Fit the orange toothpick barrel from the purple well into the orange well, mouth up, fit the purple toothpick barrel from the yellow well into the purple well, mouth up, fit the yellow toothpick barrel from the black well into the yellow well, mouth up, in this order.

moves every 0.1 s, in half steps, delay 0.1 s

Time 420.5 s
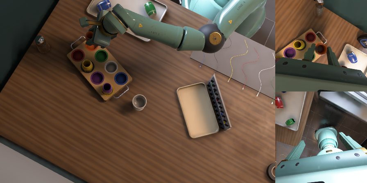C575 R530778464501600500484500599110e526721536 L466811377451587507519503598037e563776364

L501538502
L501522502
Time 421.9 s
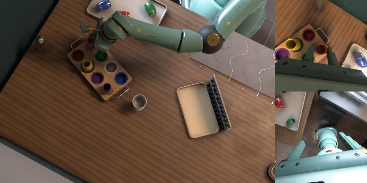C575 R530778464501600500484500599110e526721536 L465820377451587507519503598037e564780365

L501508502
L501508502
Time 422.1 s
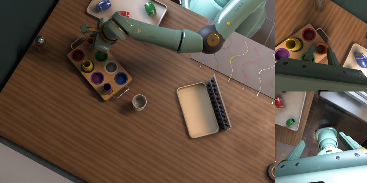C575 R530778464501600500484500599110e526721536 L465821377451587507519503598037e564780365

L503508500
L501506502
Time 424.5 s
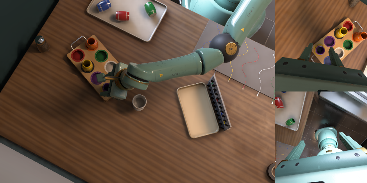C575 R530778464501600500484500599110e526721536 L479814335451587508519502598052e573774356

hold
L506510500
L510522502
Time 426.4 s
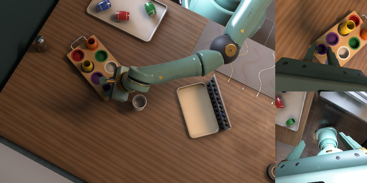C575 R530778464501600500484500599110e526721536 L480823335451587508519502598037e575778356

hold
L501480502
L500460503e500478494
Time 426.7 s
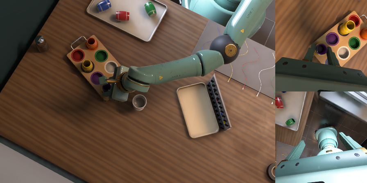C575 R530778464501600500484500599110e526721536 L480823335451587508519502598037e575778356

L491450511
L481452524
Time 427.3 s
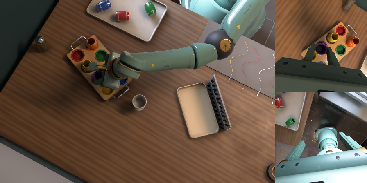C575 R530778464501600500484500599110e526721536 L472815345451587508519502598037e568774359

L496518508
hold
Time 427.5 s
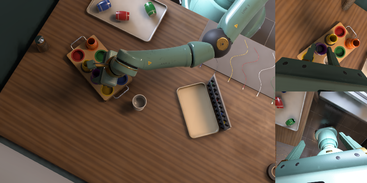C575 R530778464501600500484500599110e526721536 L471817346451587508519502598037e568775360

hold
hold
L502502499
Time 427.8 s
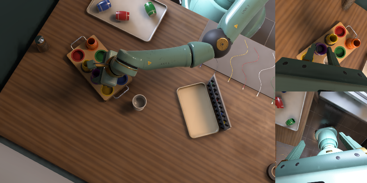C575 R530778464501600500484500599110e526721536 L471817346451587508519502598037e568776360

L502506499
L502508499
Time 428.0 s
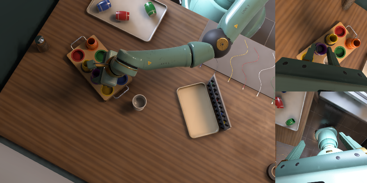C575 R530778464501600500484500599110e526721536 L471817346451587508519502598037e568776360

L502508499
L502510499
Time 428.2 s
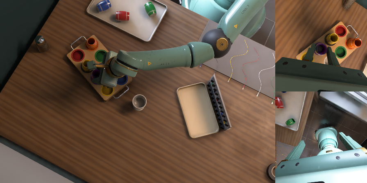C575 R530778464501600500484500599110e526721536 L471818345451587508519502598037e568776360

L500510500
L500508500
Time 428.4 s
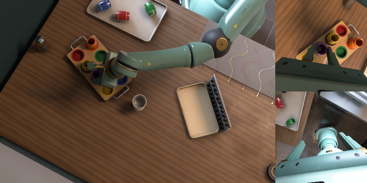C575 R530778464501600500484500599110e526721536 L471820345451587508519502598037e568777361

L500508500
L501510502
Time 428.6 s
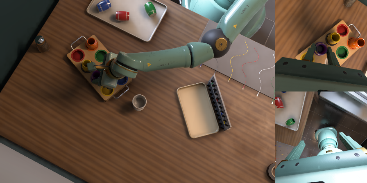C575 R530778464501600500484500599110e526721536 L471821345451587508519502598037e568777361

L501510502
L501508502
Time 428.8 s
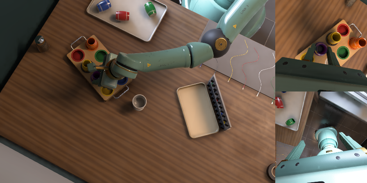C575 R530778464501600500484500599110e526721536 L471822345451587508519502598037e568778361

hold
hold
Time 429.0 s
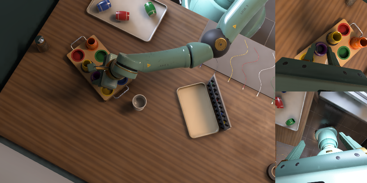C575 R530778464501600500484500599110e526721536 L471823345451587508519502598037e568778361

L502502499500500500515
hold
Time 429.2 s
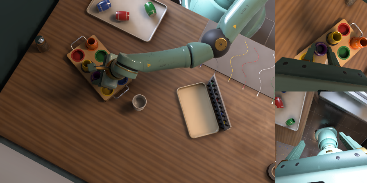C575 R530778464501600500484500599110e526721536 L471823345451587508519502598037e568778361

L500500500
hold
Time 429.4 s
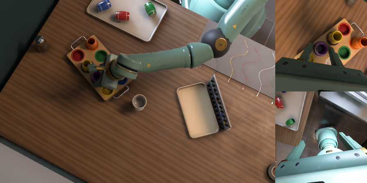C575 R530778464501600500484500599110e526721536 L471823345451587508519502598052e568778361

L501488502
L501472502
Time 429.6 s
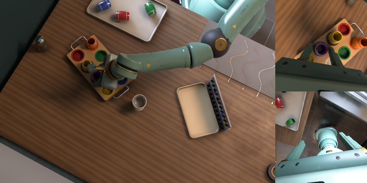C575 R530778464501600500484500599110e526721536 L471823345451587508519502598052e568778361

L498458504
L493448511
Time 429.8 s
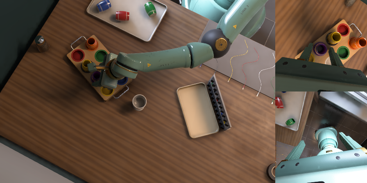C575 R530778464501600500484500599110e526721536 L471820345451587508519502598052e568776360

L481454524
L467478544
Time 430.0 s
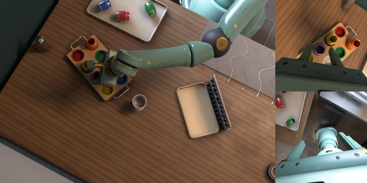C575 R530778464501600500484500599110e526721536 L470814347451587508519502598052e566774361

L460498552
L465504543499500498500
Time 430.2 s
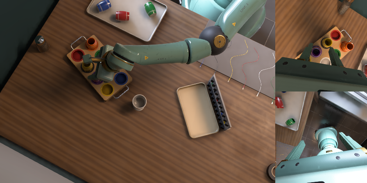C575 R530778464501600500484500599110e526721536 L466813352451587508519502598052e562774364

L479500525
L493500511
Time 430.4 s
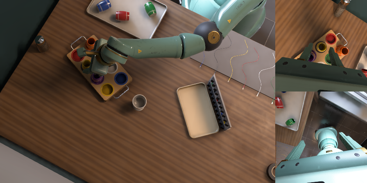C575 R530778464501600500484500599110e526721536 L463813356451587507519502598052e559773367

L500498503
hold
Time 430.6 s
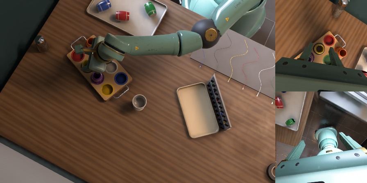C575 R530778464501600500484500599110e526721536 L462814356451587507519503598052e559774367

hold
L500512500
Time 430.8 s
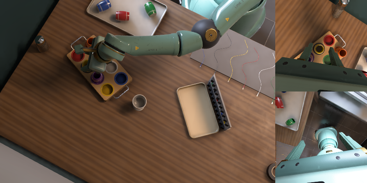C575 R530778464501600500484500599110e526721536 L462813356451587507519503598052e559773367

L500524497
L500532497
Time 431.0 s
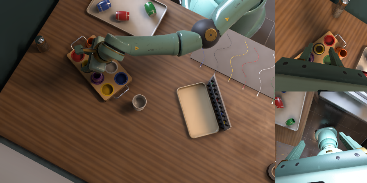C575 R530778464501600500484500599110e526721536 L462816356451587507519503598052e559774368

L500530500501500502500
L501528502
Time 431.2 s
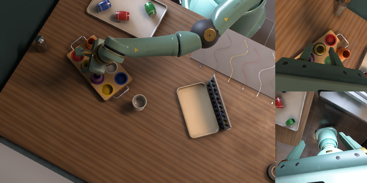C575 R530778464501600500484500599110e526721536 L462820356451587508519502598052e559776368

L503522500
L502514499
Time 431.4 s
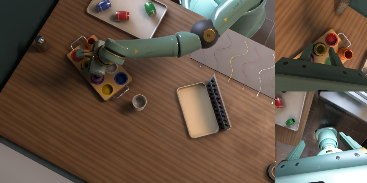C575 R530778464501600500484500599110e526721536 L462822356451587508519502598052e559777369

hold
hold
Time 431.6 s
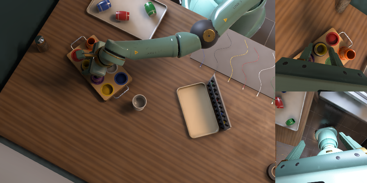C575 R530778464501600500484500599110e526721536 L462823356451587508519502598052e559777369

L501496502500500500460
L501498502500500500460
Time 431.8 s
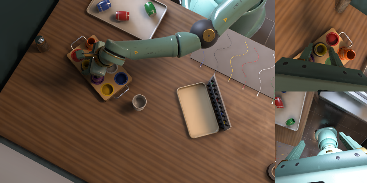C575 R530778464501600500484500599110e526721536 L462823356451587508519502598050e559777369

L501498502500500500460
L502498499500500500490
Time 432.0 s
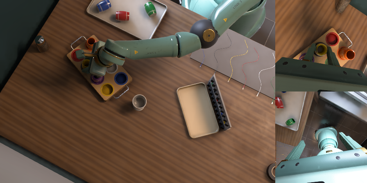C575 R530778464501600500484500599110e526721536 L462823356451587508519502598037e559777369

L502498499500500500490
L500498500500500500490
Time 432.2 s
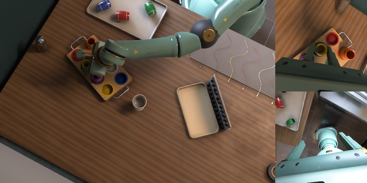C575 R530778464501600500484500599110e526721536 L462823356451587508519502598037e559777369

hold
L501498502
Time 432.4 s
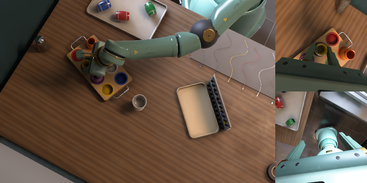C575 R530778464501600500484500599110e526721536 L462823356451587508519502598037e559777369

hold
hold
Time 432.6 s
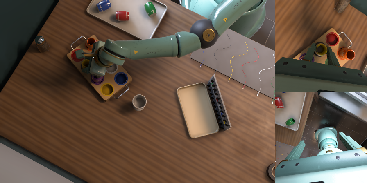C575 R530778464501600500484500599110e526721536 L462823356451587508519502598037e559777369

hold
L500480500
L500460500
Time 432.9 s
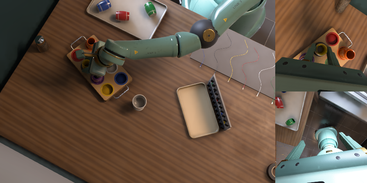C575 R530778464501600500484500599110e526721536 L462823356451587508519502598037e559777369

L501446502
L503440500e501470489
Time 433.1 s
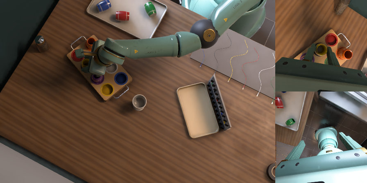C575 R530778464501600500484500599110e526721536 L462818356451587508519502598037e559775368

L506438495
L513444484
